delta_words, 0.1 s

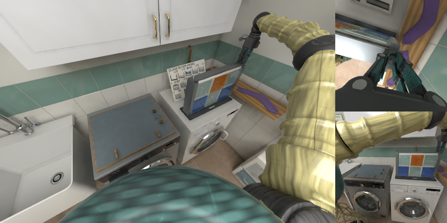R 570 371 860, 0 100 0, 87 0 49, 18. Base. Head -8 48. Camera 1589, 0 75 67, 100 0 0

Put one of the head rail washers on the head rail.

R right 0 open 16 E500500
